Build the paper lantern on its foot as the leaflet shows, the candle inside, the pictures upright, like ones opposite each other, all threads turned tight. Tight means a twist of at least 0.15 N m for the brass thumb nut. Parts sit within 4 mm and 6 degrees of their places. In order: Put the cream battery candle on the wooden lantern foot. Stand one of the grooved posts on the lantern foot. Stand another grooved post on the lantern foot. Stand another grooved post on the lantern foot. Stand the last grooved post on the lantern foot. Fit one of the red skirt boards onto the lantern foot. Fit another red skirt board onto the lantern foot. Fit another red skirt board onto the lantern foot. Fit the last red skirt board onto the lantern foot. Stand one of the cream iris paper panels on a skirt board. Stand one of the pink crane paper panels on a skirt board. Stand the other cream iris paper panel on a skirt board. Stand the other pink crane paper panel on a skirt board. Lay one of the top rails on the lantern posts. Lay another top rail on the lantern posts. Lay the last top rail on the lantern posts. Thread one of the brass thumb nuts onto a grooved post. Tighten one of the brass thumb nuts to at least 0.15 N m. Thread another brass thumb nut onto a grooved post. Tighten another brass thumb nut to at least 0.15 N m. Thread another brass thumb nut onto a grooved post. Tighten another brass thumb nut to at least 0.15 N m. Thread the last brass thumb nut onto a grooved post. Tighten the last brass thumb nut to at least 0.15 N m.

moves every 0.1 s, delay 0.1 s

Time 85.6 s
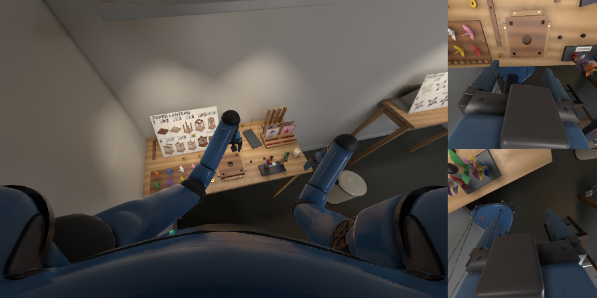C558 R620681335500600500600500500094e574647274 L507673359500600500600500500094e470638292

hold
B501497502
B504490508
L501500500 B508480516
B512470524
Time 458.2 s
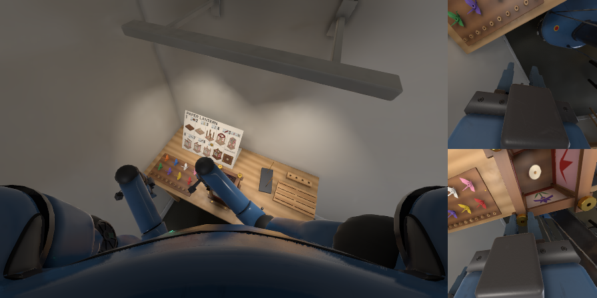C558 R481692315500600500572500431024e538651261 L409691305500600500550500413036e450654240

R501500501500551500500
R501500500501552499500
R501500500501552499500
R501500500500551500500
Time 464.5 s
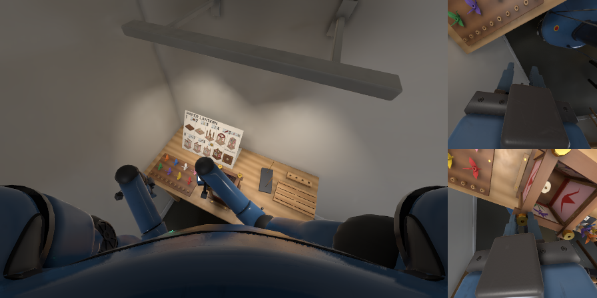C558 R481692315500600500600500492024e537651261 L409691306500600500550500413036e450654240

R501500501500551500500
R501500501500552500500
R501500501501551499500
R501500500501551499500
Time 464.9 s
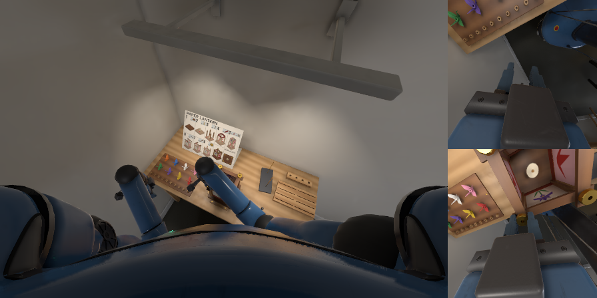C558 R481692315500600500565500424024e537651261 L409691305500600500550500413036e450654240

R501500500501552500500
R501500500500552500500
R501500501500551500500
R500500500501551500500
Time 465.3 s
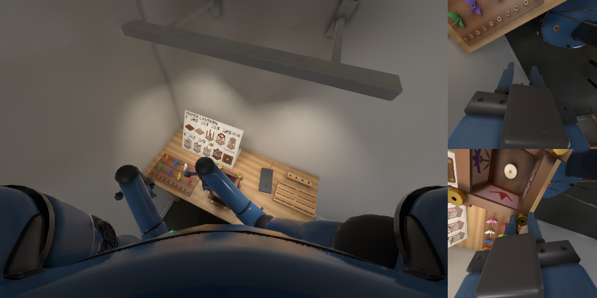C558 R481692315500600500492500400024e537651261 L409691305500600500550500413036e450654240

R500500500501548499510
R500500500500529499500
R501500500500510500500
R501500500
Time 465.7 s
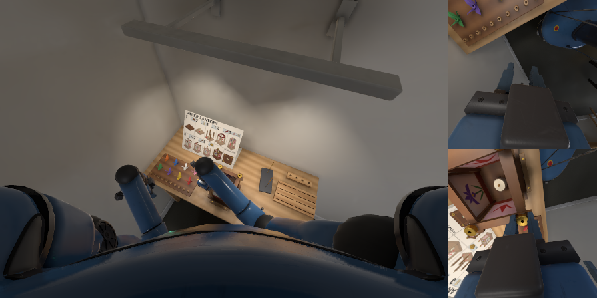C558 R481692315500600500449500414024e537651261 L409691305500600500550500413036e450654240

hold
hold
hold
hold
R500500500500478500500
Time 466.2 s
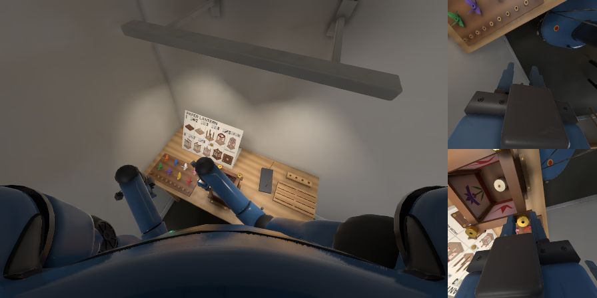C558 R481692315500600500449500414034e537651261 L409691305500600500550500413036e450654240

R500500500500456500500
R500500500500449500500
R500499500500449500500
R500499500500449500500
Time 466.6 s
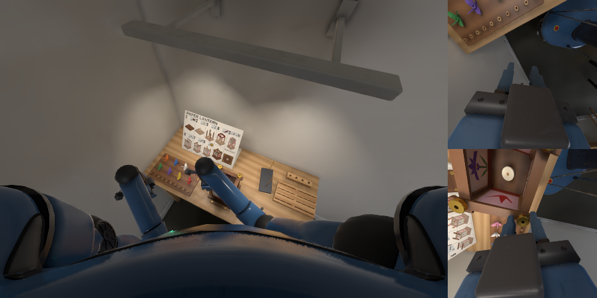C558 R481692315500600500518500402034e537651261 L409691305500600500550500413036e450654240

R500500500499449500500
R500500500499449500500
R500500500500449500500
R500500500500448500500
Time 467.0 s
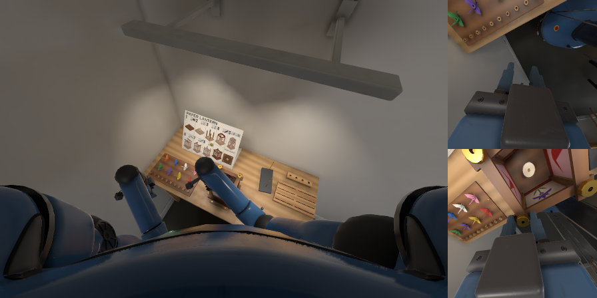C558 R481692315500600500582500443034e537651261 L409691305500600500550500413036e450654240

R500500499500449500500
R500499500500449500500
R500499500500449500500
R500500500499449500500
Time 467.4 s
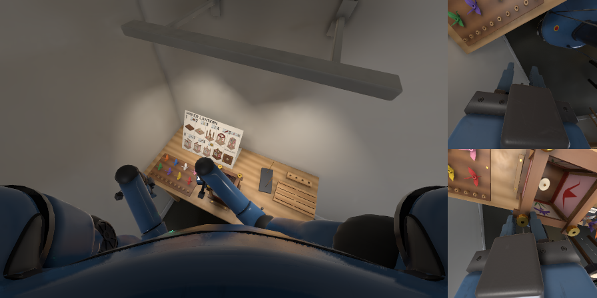C558 R481692315500600500598500518034e537651261 L409691305500600500550500413036e450654240

R500500500499449500500
R500500500500449500500
R500500500500448500500
R501500499500448500500
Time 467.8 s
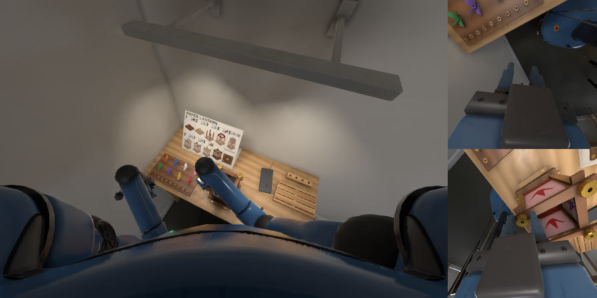C558 R481692315500600500557500582034e537651261 L409691305500600500550500413036e450654240

R500499500500449500500
R500500500500449500500
R500500500500449500500
R500500500500449500500
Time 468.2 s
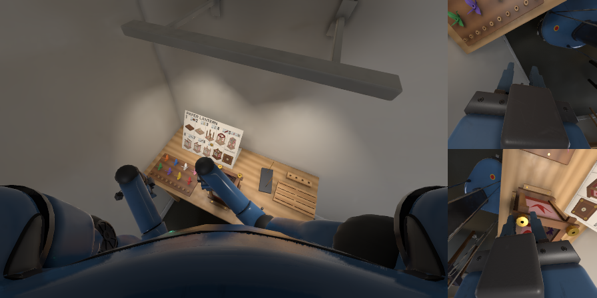C558 R481692315500600500482500598034e537651261 L409691305500600500550500413036e450654240

R500499500500449500500
R500499500500448500500
R500500500500452500500
R500500500500471500500
